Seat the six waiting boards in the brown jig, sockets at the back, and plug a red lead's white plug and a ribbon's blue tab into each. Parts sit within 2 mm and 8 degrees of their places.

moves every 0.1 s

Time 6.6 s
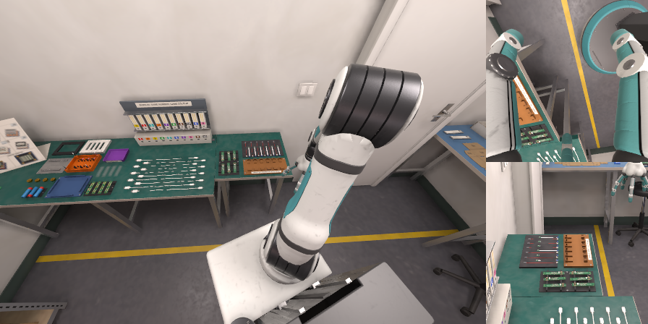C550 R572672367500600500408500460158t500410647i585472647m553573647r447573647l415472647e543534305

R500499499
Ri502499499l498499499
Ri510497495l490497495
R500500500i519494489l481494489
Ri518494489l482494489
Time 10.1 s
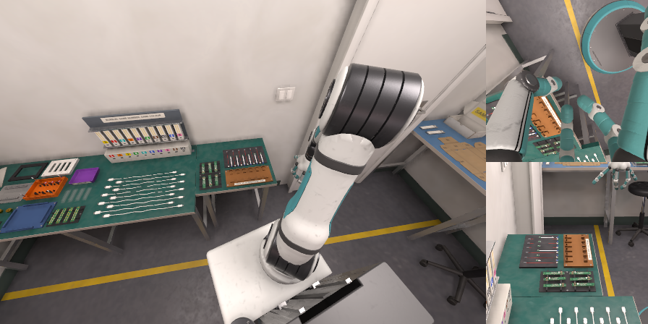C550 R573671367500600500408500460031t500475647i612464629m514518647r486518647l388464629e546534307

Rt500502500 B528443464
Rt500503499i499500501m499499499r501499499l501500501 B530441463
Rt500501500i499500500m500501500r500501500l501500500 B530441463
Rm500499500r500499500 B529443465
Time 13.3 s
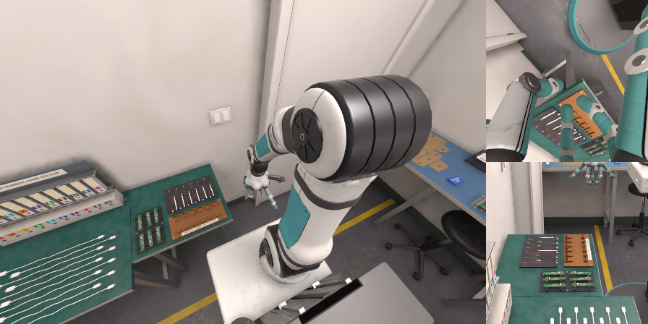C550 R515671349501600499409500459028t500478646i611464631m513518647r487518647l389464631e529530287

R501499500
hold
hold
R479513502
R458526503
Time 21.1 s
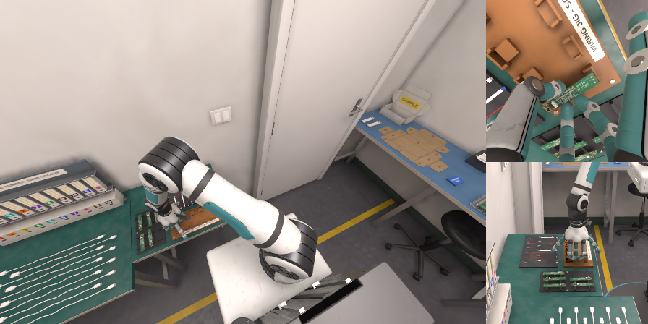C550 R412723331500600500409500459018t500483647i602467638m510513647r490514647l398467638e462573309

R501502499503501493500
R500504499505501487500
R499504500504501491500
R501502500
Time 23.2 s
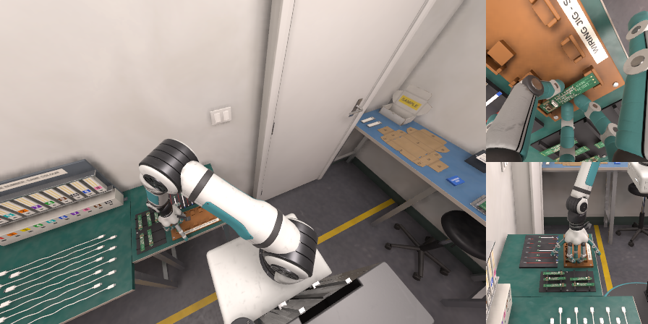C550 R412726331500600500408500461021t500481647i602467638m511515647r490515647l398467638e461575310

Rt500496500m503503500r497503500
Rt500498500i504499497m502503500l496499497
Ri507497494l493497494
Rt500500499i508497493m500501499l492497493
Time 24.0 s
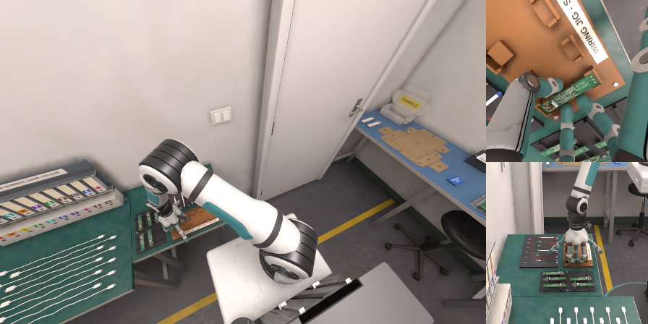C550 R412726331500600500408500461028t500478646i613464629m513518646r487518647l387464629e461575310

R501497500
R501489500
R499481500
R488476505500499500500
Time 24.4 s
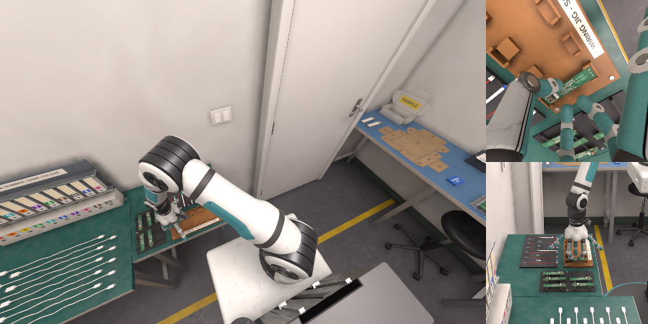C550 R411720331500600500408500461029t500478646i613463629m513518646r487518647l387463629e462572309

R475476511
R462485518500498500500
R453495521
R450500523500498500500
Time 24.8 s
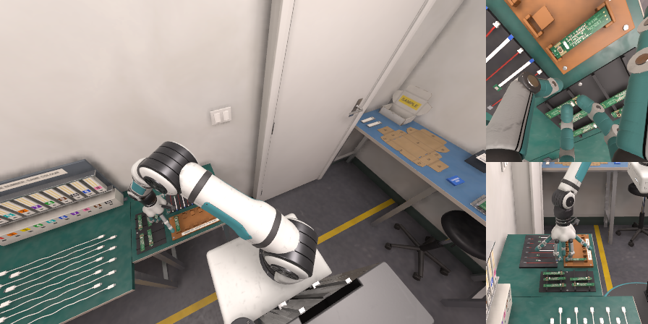C550 R393715340500600500409500458029t500478646i613463629m513518646r487518647l387463629e459578310

R452502521
R466510515501499501500
R481516509
R492511504500499501500
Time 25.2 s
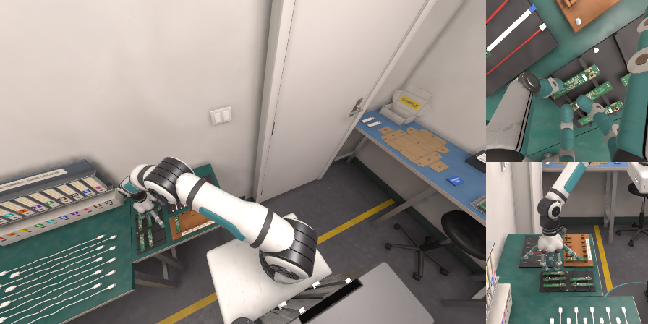C550 R380721346501600500410501457029t500478646i613463629m513518646r487518647l387463629e454594312

hold
hold
R502499499
R502500499
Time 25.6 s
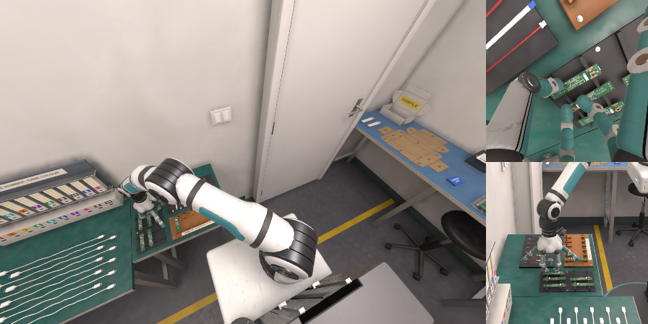C550 R379721346500600500410500456029t500478646i613463629m513518646r487518647l387463629e453595313

R502503496500501500500
R503507494500502500500
R504509493500502501500
R504509493500502501500
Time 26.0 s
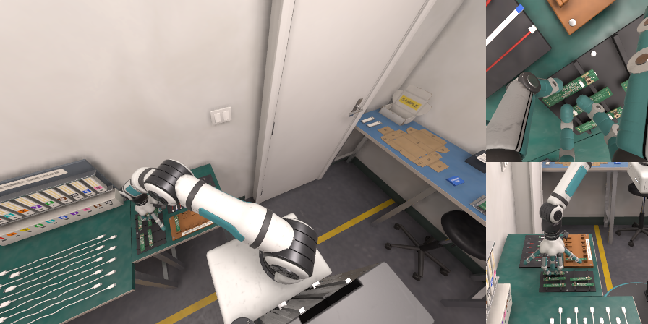C550 R380724343500600500409499459029t500478646i613463629m513518646r487518647l387463629e453596312

R503508495500502500500
R501507498
R501504500
hold
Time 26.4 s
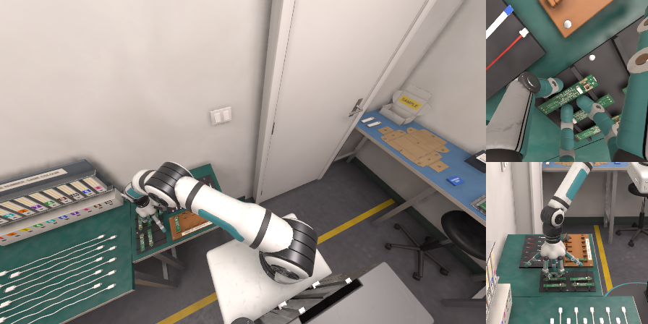C550 R380727343500600500408500460028t500478646i613463629m513518646r487518647l387463629e452598312

hold
Rt500501500m499499500r502498499
Rt500505500m497497500r503495499
Rr503495500
Rt500505500m497496500r503496500
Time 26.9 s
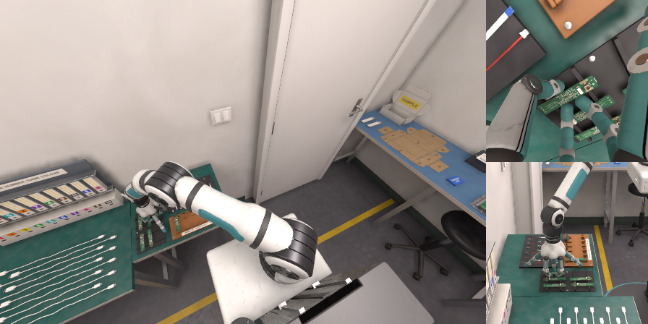C550 R381727343500600500408500460023t500480646i613463629m512516646r489515646l387463629e452598312

Rt500505500m498496500r503496500
R501499499t500499500m499498500r501500500
Rt500503498i499500501m499498498r502497498l501500501
Rt500504497i497501503l503501503
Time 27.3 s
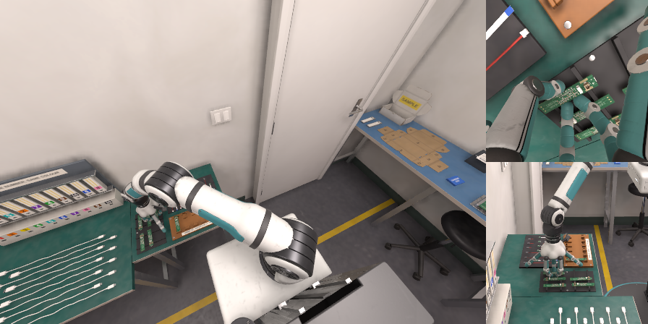C550 R380727343500600500408500460019t500482647i613463629m510514647r490514647l387463629e452598312

Rt500506498i496501504m499498499l504501504
Rt500505498r501497499
Ri497501503m499497499l503501503
hold
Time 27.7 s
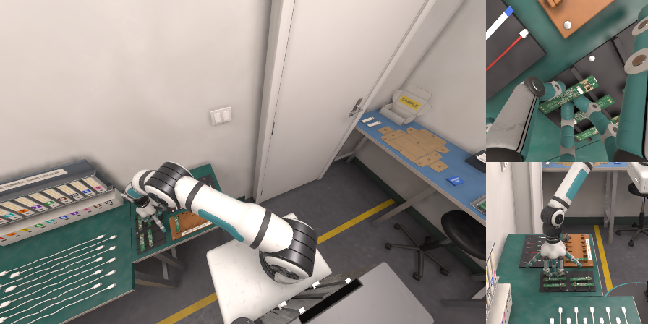C550 R381727343500600500408500460018t500483647i609465633m510515647r491514647l391465633e452598312

hold
R501492500
R502483500500501500500
R506474499500509500500
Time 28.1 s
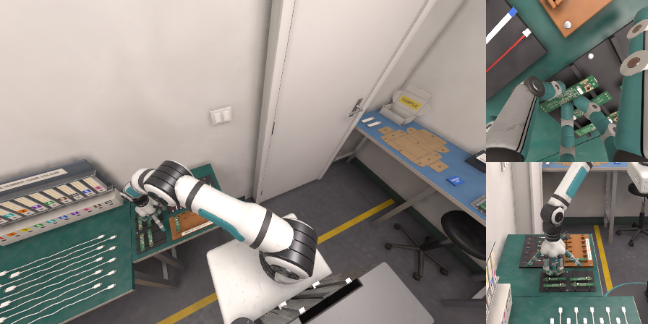C550 R381725343500600500408500460018t500483647i606465635m510514647r491514647l394465635e453596312

R511471498500520500500
R517479497500533500500r501495498
R522491496500543500500
R524497495500547500500
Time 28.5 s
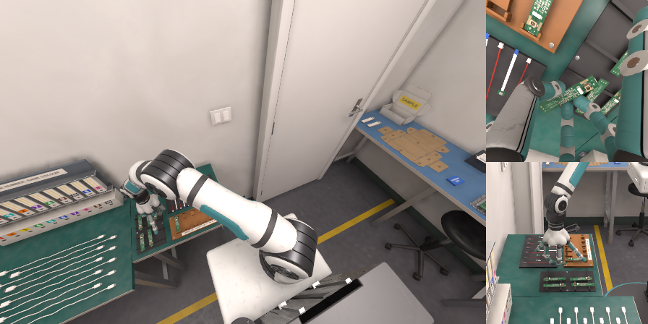C550 R387716342500600500400500507018t500483647i606465635m510514647r491513647l394465635e457584311

R524498496500548500500
R524499496500548500500
R524499496500548500500
R524498496500548500500
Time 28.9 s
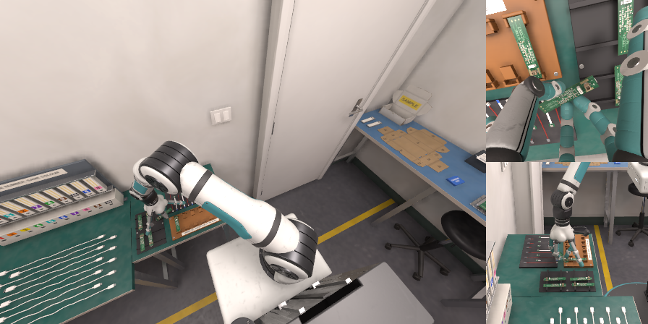C550 R397716340500600500431499572018t500483647i606465635m510514646r490513647l394465635e460577311

R524498495499548500500
R524499495499548500500
R524499496500548500500
R524498496500548500500
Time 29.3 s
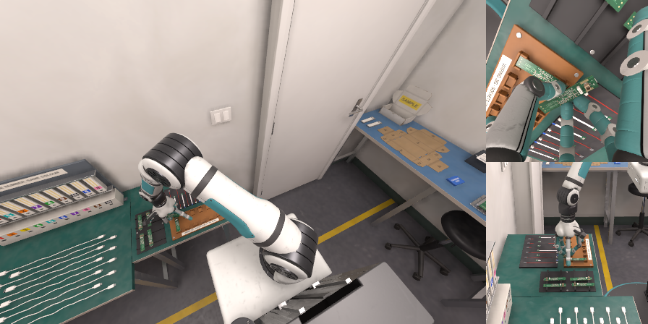C550 R408716338500600500498500600018t500483647i606466635m510514646r490513647l394465635e464572311

R524499495500548500500
R524499495500548500500
R524499496500548500500
R523503496500547500500
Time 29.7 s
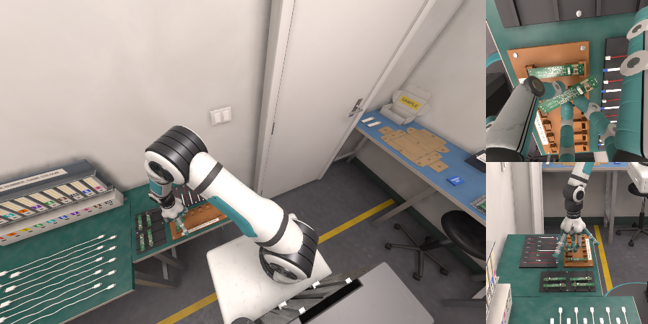C550 R418716336500600500566500575018t500483647i606466635m510514646r490513647l394465635e467567311

R521508496500542500500
R514515498500526500500
R506519499500511500500
R502513499m500497499r500496498
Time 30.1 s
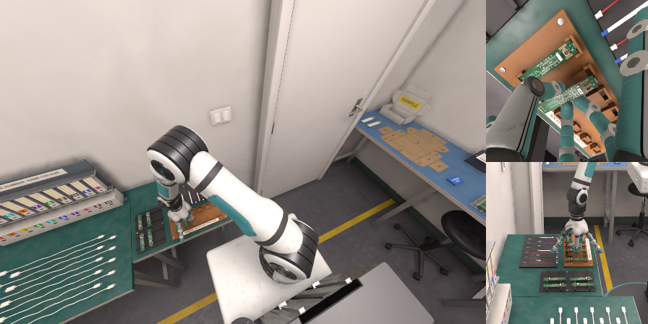C550 R424722335500600500591500541018t500483647i606466635m510514646r490513647l394465635e466569313

hold
hold
hold
R501500500498499505500
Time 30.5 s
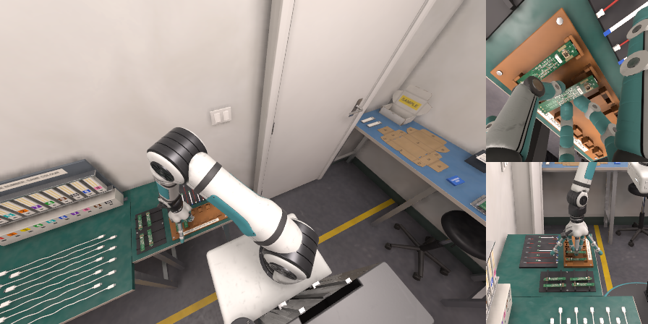C550 R424723335500600500591500540018t500483647i606466635m510514647r490513647l394465635e466570313

R501502500495497509500
R502502500495496510500
R502502500497497507500
R501502500
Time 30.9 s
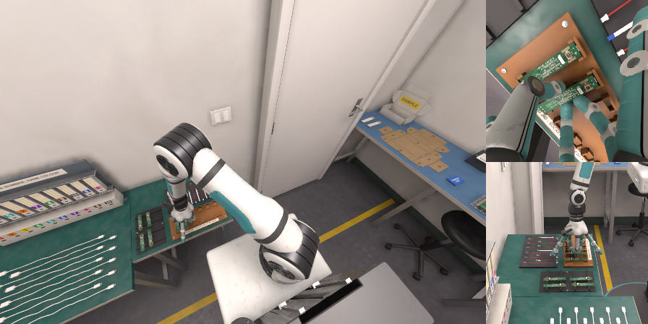C550 R423724335488599494589514544018t500483647i606466635m510514647r490513647l394465635e468570316

R502501500
R503500500
R503500499502500496500
R501500498504500492500
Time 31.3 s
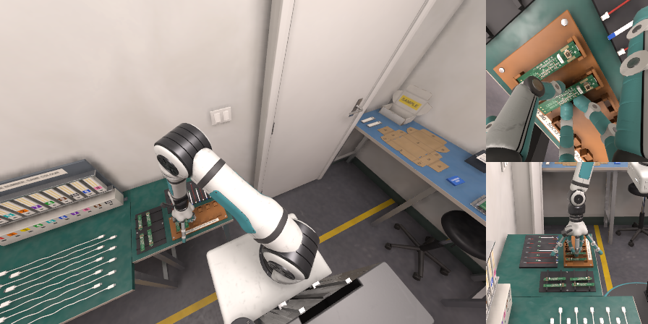C550 R424725335488599494589513544018t500482647i606466635m510514646r490513647l394465635e467570316

R499500499505500490500
R500500500504500493500
R500500500
R501500499
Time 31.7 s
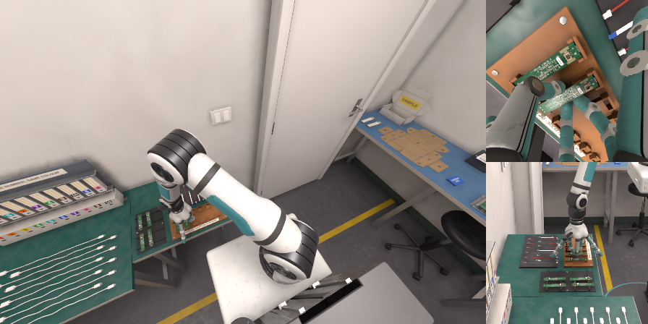C550 R424726335500600500589500545018t500482647i606466635m510514646r490513646l394465635e465572314

hold
hold
Rt500503499i501500500r500498500l499500500
Rt500501500m500499500r500499500
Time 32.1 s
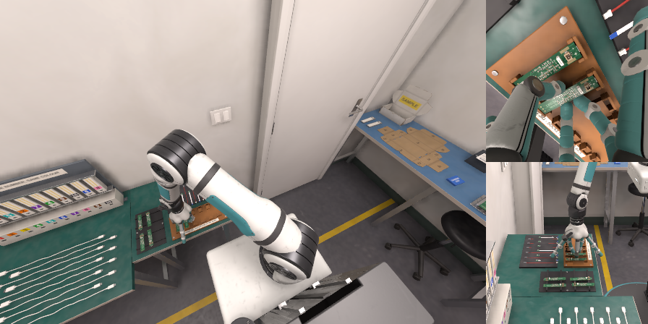C550 R424726335499600500589500545018t500482647i606466635m510514647r490513647l394466635e465572314

Rt500499500m500501500r500501500
Ri500500501m501501500l500500501
Rt500499500i498500502r499501500l502500502
Rt500498500i499500501m501501500l501500501
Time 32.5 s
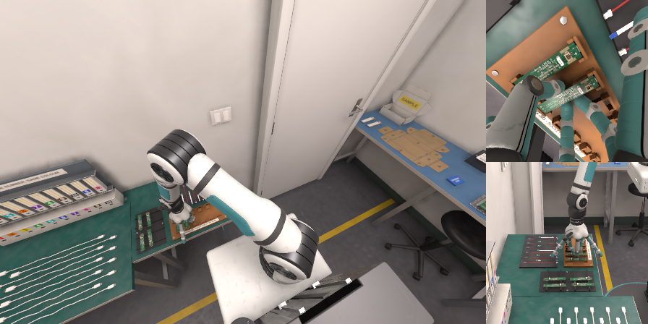C550 R424726335499600500589500545021t500481647i606466635m511515647r490514647l394466635e465572314

Rt500496500m502503500r497503500
Rt500495500i501500499r496503500l499500499
Rm501502500r497503500
R501499500t500497500r499501500
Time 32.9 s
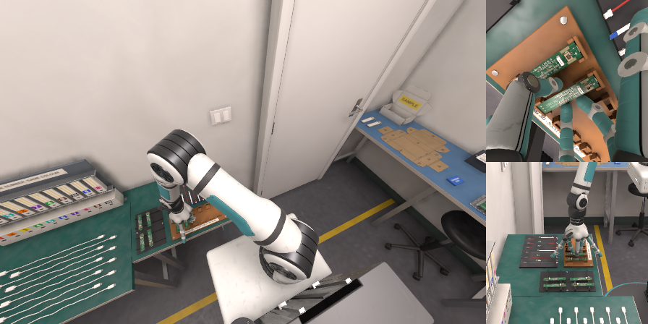C550 R424726335500600500589500545028t500477647i604466637m512518647r487517647l396466637e465572314

hold
Rt500500499
Rt500501500
Rt500502500
hold
R501495500
R501485500
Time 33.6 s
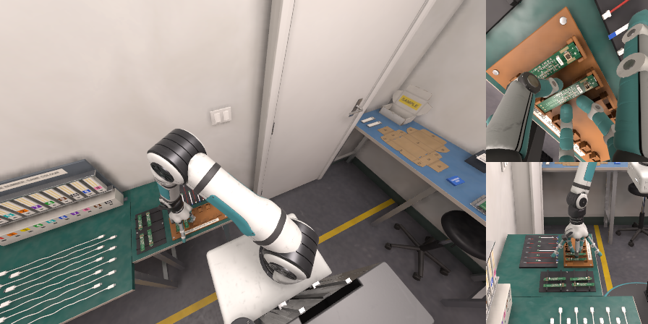C550 R424724335500600500589500545028t500478647i603467638m512518647r487517647l397467638e465571313

R495476496i505498496r500501500l495498496
R480475487500501500500i504499497l496499497
R464481479i504499497l496499497
R453490474500501500500i504499496l496499496
